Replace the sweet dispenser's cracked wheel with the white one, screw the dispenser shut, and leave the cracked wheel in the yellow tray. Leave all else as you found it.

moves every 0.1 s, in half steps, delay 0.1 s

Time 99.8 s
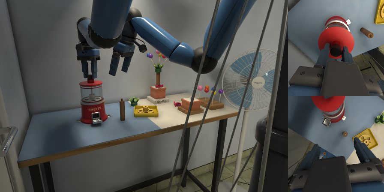C517 R471532450470594513540500592093e553515415 L434540466500600500598500480036e470492395

L501498498500398500500
L500500500500400500500
L500500500500400500500
L500498500500400500500
L500500500500398500500
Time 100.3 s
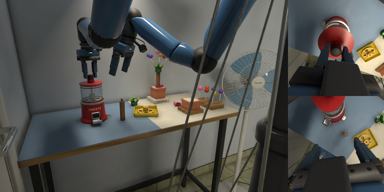C517 R471532450470594513540500592093e553515415 L434540466500600500572500570036e470492395

L500500500500398500500
L500498500500400500500
L501498498500400500500
L501500498500398500500
L500500500500400500500
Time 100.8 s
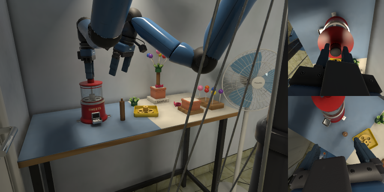C517 R471532450470594513540500592093e553515415 L434540466500600500482500598036e470492395

L500500500502400501500
L500500500502404501481
L502500501500434500500
L502498501500468500500
L501498498500488500500
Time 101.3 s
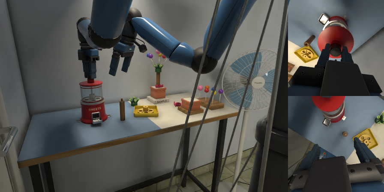C517 R471532450470594513540500592093e553515415 L435540466500600500418500557029e470492395

hold
hold
hold
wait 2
L500498500500544500500
L500498500500586500500
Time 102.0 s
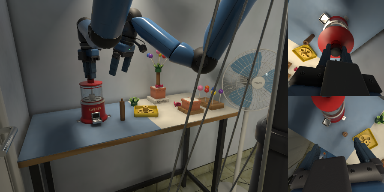C517 R471532450470594513540500592093e553515415 L435540466500600500419500559028e470492395

L500498500500598500500
L500498500500600500500
L500498500500600500500
L500498500500600500500
L500498500500600500500
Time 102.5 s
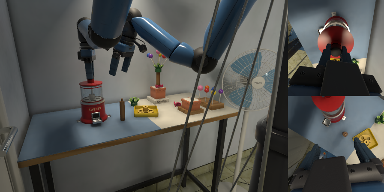C517 R471532450470594513540500592093e553515415 L435541466500600500501500600028e470492395

L500498500500600500500
L500498500500600500500
L500498500500600500500
L500498500500600500500
L500498500500600500500
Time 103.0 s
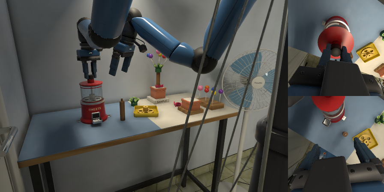C517 R471532450470594513540500592093e553515415 L435541466500600500583500556028e470492395

L500498500500600500500
L500498500500600500500
L500498500501600498500
L500498500501600498500
L500498500500600500500
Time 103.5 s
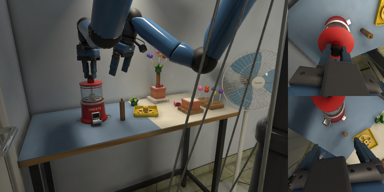C517 R471532450470594513540500592093e553515415 L434541466500600500593500464028e470492395

L500498500500594500500
L500498500500558500500
hold
hold
hold
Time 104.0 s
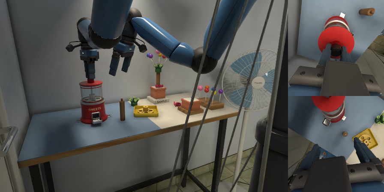C517 R471532450470594513540500592093e553515415 L434541466500600500561500421028e470492395

hold
L500498500500522500500
L500498500500542500500
L500498500500548500500
L500498500500548500500
L500498500500548500500
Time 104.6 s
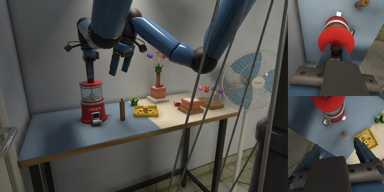C517 R471532450470594513540500592093e553515415 L434541466500600500535500406028e470492395

L500498500500550500500
L500498500500550500500
L500498500500548500500
L500498500500548500500
L500498500500548500500
